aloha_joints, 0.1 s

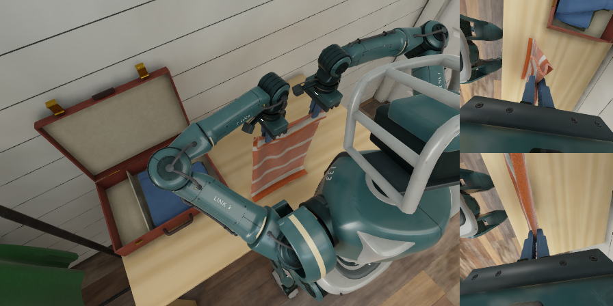R joints 119 35 -88 117 116 -95 -6, 344 -95 395, 6 0 -100, 100 0 6, 4. L joints 123 34 -93 116 -62 92 -7, 345 90 398, 6 0 -100, 100 1 6, 8. Torso joints 461. Base. Camera -14 360 1006, 51 -20 -84, -49 -87 -9
[2.154, 0.589, -1.616, 2.029, -1.077, 1.600, -0.129, 0.07, 2.071, 0.609, -1.533, 2.042, 2.025, -1.655, -0.106, 0.04, 0.461, 0.000, 0.000, 0.000]

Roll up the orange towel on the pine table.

[2.120, 0.581, -1.638, 1.985, -1.147, 1.588, -0.180, 0.05, 2.038, 0.607, -1.555, 2.009, 1.945, -1.639, -0.148, 0.00, 0.461, 0.000, 0.000, 0.000]
